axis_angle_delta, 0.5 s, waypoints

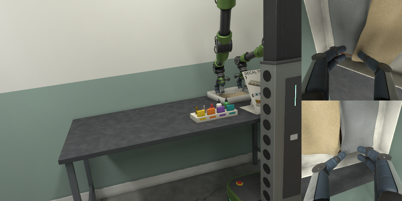R 541 -156 866, 27 0 -96, 96 1 27, 27, tips 0 -23 146, 12 22 147, -12 21 147. L 551 49 854, 35 0 -94, -94 -1 -35, 27, tips 0 23 145, 12 -22 146, -12 -21 146. Base. Camera -1159 954 1331, 95 -17 -25, -21 -97 -12

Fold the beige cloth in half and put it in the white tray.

right position: 0.4 0.0 3.1; rotation: 0.03 -1.00 0.00 8.3; gripper: 2.7; thumb: 0.0 -0.1 0.0; index: 0.0 0.1 0.0; middle: 0.0 0.2 0.0
left position: 0.3 0.0 4.5; rotation: -0.02 -1.00 0.00 4.9; thumb: 0.0 0.1 0.1; index: 0.0 -0.1 0.0; middle: 0.0 0.0 0.0
